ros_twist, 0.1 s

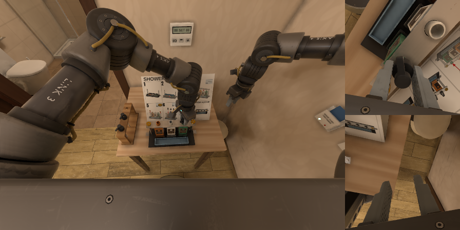R 524 -314 1010, 0 0 -100, 48 -88 0, 34. L 451 -62 952, 0 0 -100, 88 47 0, 29. Base. Head 0 56. Camera 121 -1 1496, 56 0 -83, 0 -100 0

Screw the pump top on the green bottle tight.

right_twist: {linear: {x: 0.000, y: 0.000, z: 0.000}, angular: {x: 0.00, y: 0.00, z: 0.00}}
right_gripper: {position: 0.034}
left_twist: {linear: {x: -0.003, y: 0.001, z: -0.001}, angular: {x: 0.01, y: -0.02, z: -2.08}}
left_gripper: {position: 0.000}
cmd_vel: {linear: {x: 0.000, y: 0.000}, angular: {z: 0.00}}
head: {pan: 0.00, tilt: 0.00}
